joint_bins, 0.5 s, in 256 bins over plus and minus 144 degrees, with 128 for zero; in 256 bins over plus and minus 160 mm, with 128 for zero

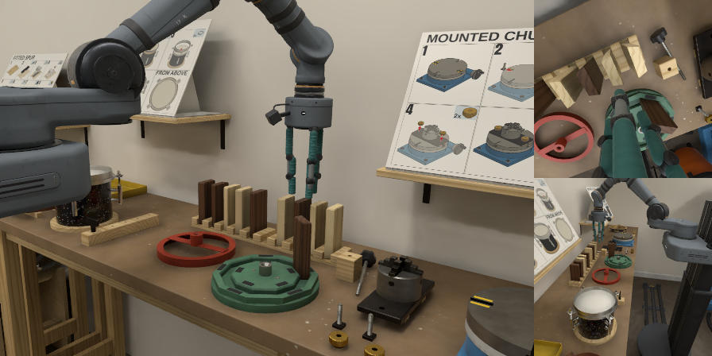R joints 13 10 43 91 -15 56 -56, 589 -194 172, -2 0 -100, 33 -94 -1, 42. Torso joints 876. Base. Camera -251 -704 414, 79 58 -22, 59 -81 1

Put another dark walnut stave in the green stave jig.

125 128 134 117 127 134 145 83 128 128 128 128
